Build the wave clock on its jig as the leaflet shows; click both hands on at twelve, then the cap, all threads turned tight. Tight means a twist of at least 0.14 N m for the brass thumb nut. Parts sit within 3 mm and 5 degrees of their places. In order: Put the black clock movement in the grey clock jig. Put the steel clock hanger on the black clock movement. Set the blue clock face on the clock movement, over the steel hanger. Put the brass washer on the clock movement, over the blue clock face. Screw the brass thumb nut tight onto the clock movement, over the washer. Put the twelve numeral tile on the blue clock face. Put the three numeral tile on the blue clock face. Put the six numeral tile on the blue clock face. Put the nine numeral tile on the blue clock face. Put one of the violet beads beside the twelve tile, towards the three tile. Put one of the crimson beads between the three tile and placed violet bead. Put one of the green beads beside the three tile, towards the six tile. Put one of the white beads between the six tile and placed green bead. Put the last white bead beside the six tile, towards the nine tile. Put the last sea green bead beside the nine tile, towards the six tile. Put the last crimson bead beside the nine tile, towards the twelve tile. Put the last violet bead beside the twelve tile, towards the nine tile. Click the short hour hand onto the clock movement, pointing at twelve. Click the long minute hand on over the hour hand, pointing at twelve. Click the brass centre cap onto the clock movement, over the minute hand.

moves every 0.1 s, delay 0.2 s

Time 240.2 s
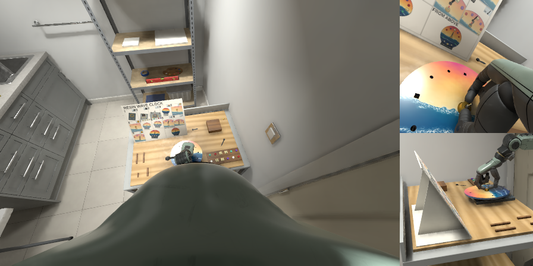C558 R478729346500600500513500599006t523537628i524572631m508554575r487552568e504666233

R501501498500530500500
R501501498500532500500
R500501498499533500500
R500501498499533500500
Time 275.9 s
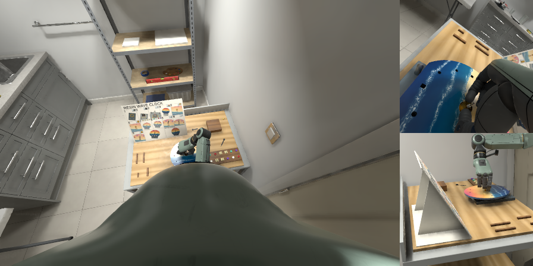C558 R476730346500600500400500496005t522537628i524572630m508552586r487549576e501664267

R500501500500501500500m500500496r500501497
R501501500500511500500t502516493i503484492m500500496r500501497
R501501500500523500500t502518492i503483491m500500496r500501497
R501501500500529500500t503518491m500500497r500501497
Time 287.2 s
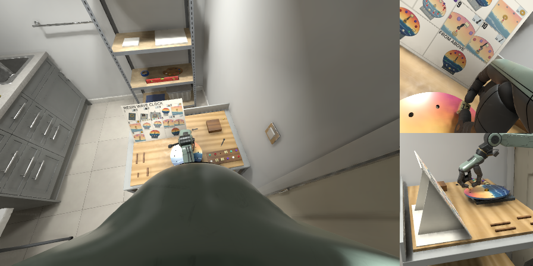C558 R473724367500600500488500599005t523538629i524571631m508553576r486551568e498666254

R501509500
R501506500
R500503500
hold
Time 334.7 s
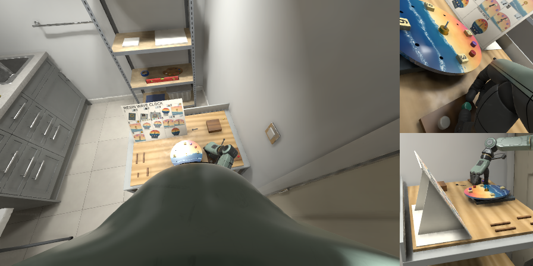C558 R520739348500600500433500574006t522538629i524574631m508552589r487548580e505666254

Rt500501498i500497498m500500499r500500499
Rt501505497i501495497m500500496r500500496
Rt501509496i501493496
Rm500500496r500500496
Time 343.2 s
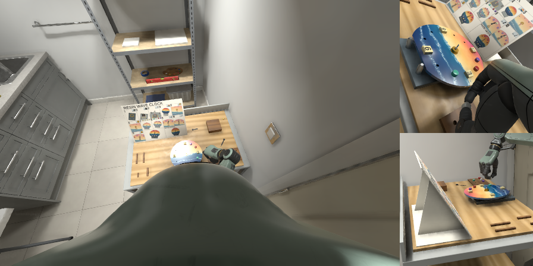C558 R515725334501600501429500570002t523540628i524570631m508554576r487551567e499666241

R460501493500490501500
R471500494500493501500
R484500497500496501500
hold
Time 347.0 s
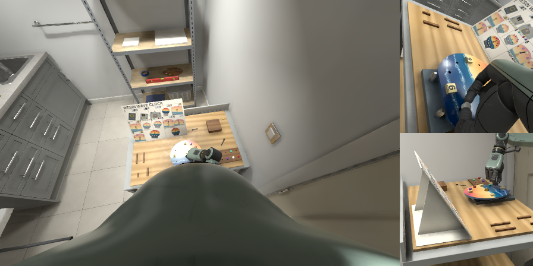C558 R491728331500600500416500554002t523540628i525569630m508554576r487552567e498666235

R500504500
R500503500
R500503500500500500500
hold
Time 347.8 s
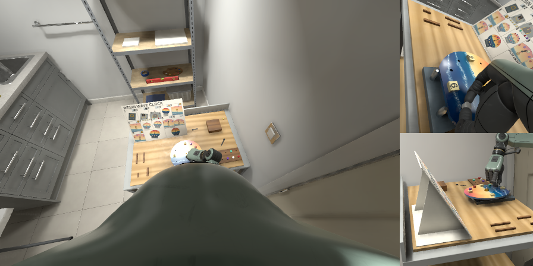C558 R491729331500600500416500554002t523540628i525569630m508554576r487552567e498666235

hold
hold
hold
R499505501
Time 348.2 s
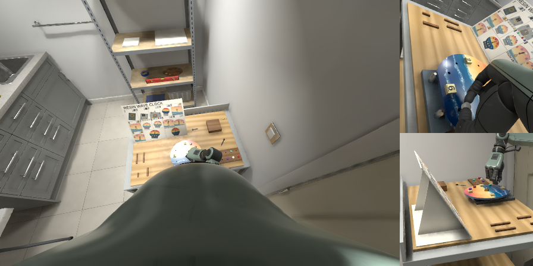C558 R491726331500600500416500554002t523540628i525569630m508554576r487552567e498666235

R498509501
R498509501
R499506501
R500503500
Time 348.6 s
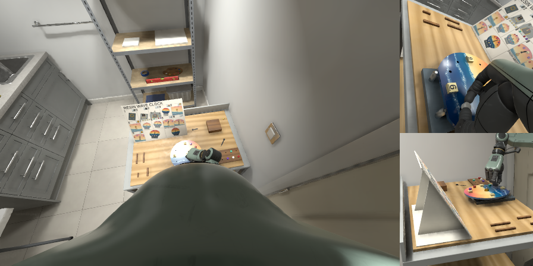C558 R490729331500600500416500554002t523540628i525569630m508554576r487552567e498666235

R500503500
hold
hold
R500495499
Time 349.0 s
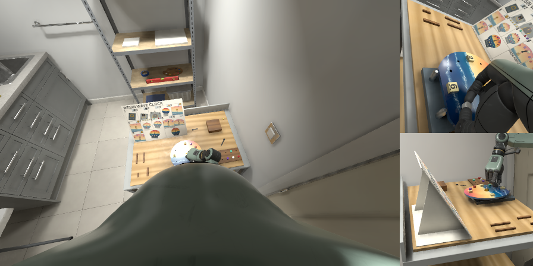C558 R490729331500600500416500554002t523540627i525569630m508554576r487552567e498666236

R500489499
R500491500
R500497500
hold
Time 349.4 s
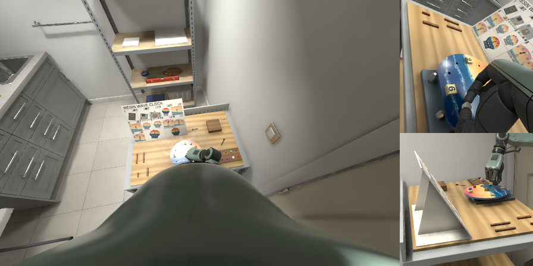C558 R490726331500600500416500554002t523540628i525569630m508554576r487552567e498666235

hold
R501504499
R500508497
R500508497
R500506499
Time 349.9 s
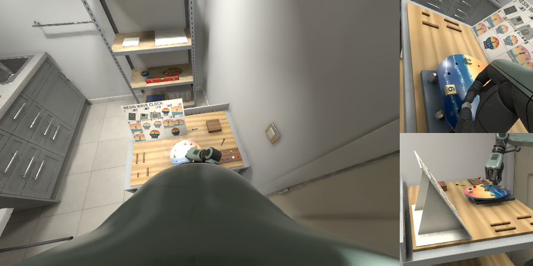C558 R490727331500600500416500554002t523540628i525569630m508554576r487552567e498666235

R500504500
hold
hold
R500494500
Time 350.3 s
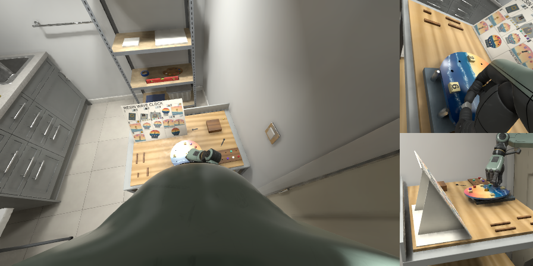C558 R490729330500600500416500554002t523540627i525569630m508554576r487552567e498666235

R500488500
R500491500
hold
hold
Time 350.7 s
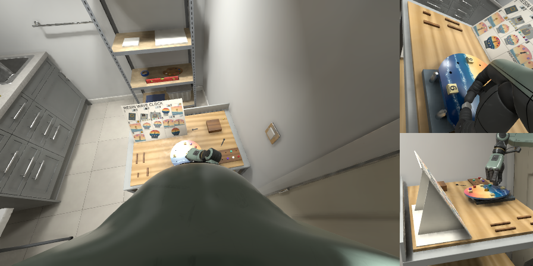C558 R490727330500600500416500554002t523540628i525569630m508554576r487552567e498666235

hold
R500505501
R500510501
R500509501
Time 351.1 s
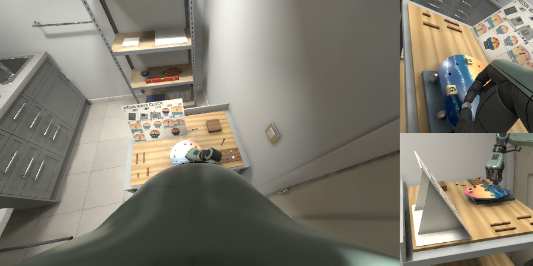C558 R490726330500600500416500554002t523540628i525569630m508554576r487552567e498666235

R500507500
hold
hold
hold
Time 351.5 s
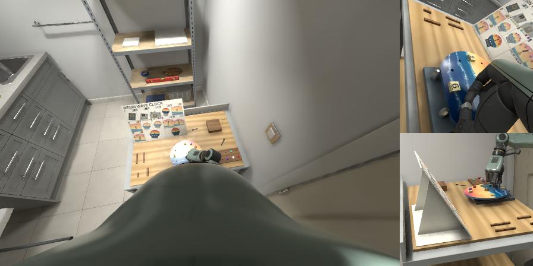C558 R490730330500600500416500554002t523540628i525569630m508554576r487552567e498666235

R500501500t501504499i501496498
R500502500t501500500i500499500
Rt500499500i500501500
hold
Rt500499500i500501500
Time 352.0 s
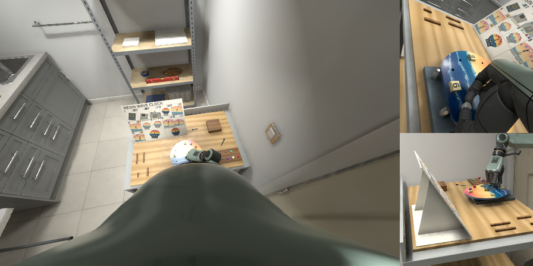C558 R490731330500600500416500554002t523539628i525569630m508554576r487552567e498666235

R499499500i500501500
R500492500t500496500i499504499
R502485501500501500500t500496500
R510485502500506500500t500498500i500504500m500499503r500499502
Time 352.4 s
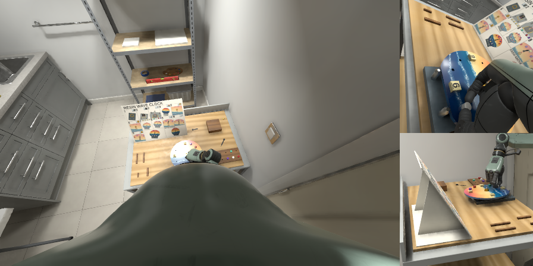C558 R490730330500600500416500554005t523538628i525570630m508554576r487552567e498666235

R518490503500511500500t500501500i500503501m500499507r500497507
R525496503500514500500m500498509r500497508
R528499504500516500500i499501501m500499508r500497508
R529500505500517500500m500500506r500499506
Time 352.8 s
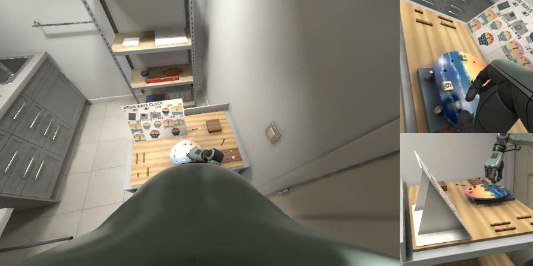C558 R494725331500600500421500562010t523535628i524575630m508553579r487551569e497666234

R530500505500518500500m500501504r500500504
R530500505500518499500t500501501
R530500505500518499500
R530500505500517499500m500500501r500500501
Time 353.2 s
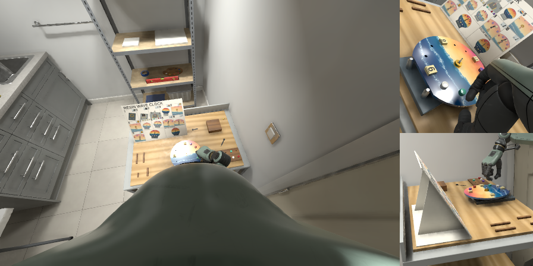C558 R507724333499600500440499580009t523536628i523576631m508552588r487548578e495666233

R530500506500517499500
R530500506500518499500
R530500505500518499500
R529500505500517499500
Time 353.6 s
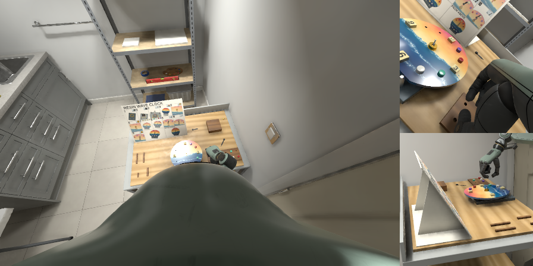C558 R521724335499600500464500593008t523537629i523576631m508552589r487548580e495666234

R529500505500517499500
R530500505500517499500
R530500505500518499500
R529499505500518499500
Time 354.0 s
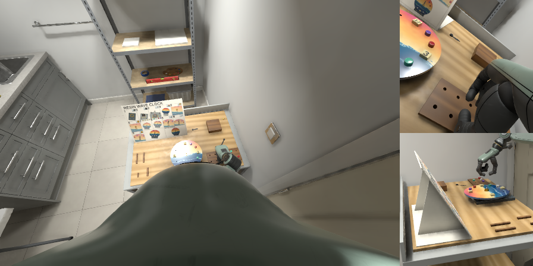C558 R533725337499600500487500599008t523537629i523576631m508552589r487548580e495666236

R529500505500517499500
R530500505500517499500
R530500505500517499500
R529502505500517500500
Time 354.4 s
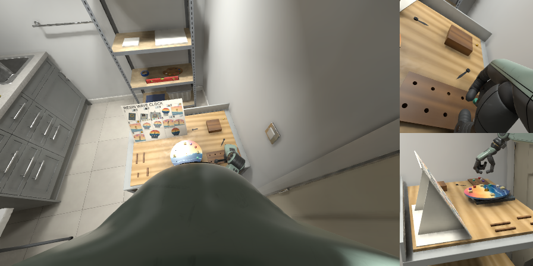C558 R548725340499600500517500598008t523537629i523576631m508552589r487548580e497666239

R526505505500516499500
R517513503500511499500
R508520501500505499500
R502515500
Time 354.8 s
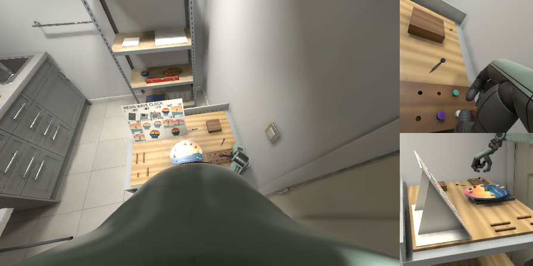C558 R559725341499600500540500592008t523537629i523576631m508552589r487548580e500666244

hold
hold
hold
R500509500
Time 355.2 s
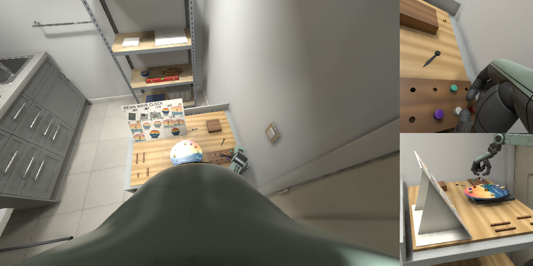C558 R563731342500600500546500589008t523537629i523576631m508552589r487548580e501666245

R500518500
R500517501
R500512501
R499507500
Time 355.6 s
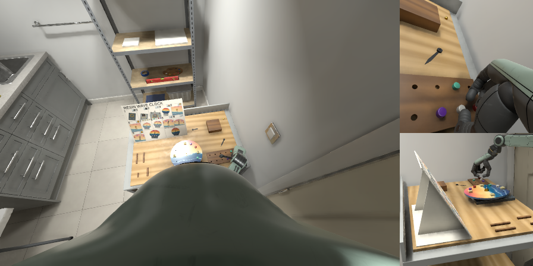C558 R563735342500600500546500589008t523537629i523576631m508552589r487548580e501666245

R499502499
hold
hold
hold
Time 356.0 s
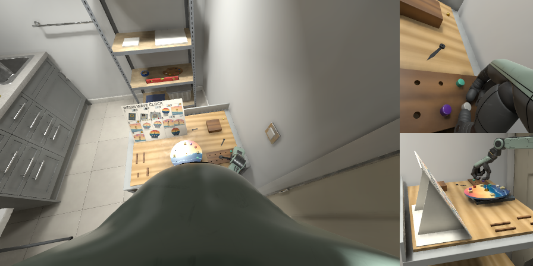C558 R563739342500600500546500589008t523537629i523576631m508552589r487548580e502666246

Rt499502500i500497500
Rt500504500i501495500
Rt500504500i501495500
Ri501495500
Rt500498500i500499500
Rt500501498i500497498m500500499r500500499
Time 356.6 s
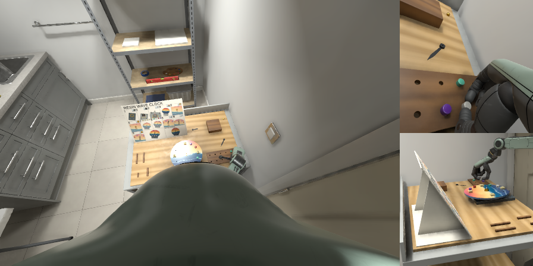C558 R563739342500600500546500589003t523540629i524572631m508552589r487548580e502666246

Rt501505497i501494497m500500496r500500496
Rt501508496i501492496
Rm500500496r500500496
Rt500509497i501492497m500500496r500500497
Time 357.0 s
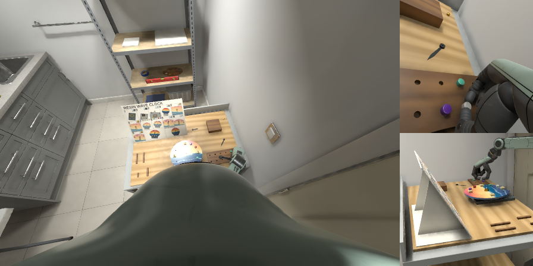C558 R563739342500600500546500589002t523540628i524570630m508552588r487548579e502666246

Rm500500496r500500497
Rt501509497m500500496r500500497
Rm500500496r500501497
R500499500
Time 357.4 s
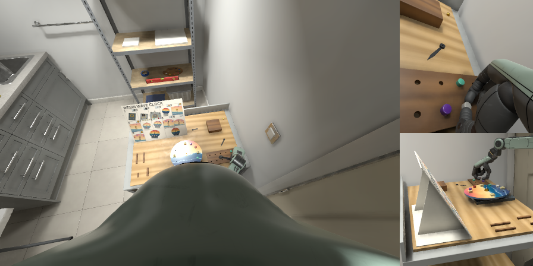C558 R563739342500600500546500589001t522541628i524570631m508552582r487548573e502666246

R500495500i502491495m500500497r500501497
R500491500
R500488500m500501498r500501497
R500483500
